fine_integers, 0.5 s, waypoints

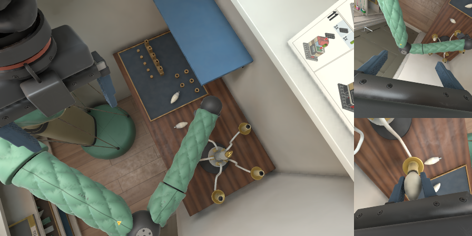R 781 -191 264, 1 -2 -100, -100 -10 -1, 34. L 464 -316 933, -6 -28 -96, 83 51 -20, 110. Base. Camera 601 -400 1215, 5 24 -97, 99 -11 2
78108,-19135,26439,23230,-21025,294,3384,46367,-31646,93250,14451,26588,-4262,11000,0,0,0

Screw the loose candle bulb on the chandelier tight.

78025,-19158,26393,9036,-30066,203,2880,46370,-31664,93253,14419,26574,-4240,11000,13,44,0
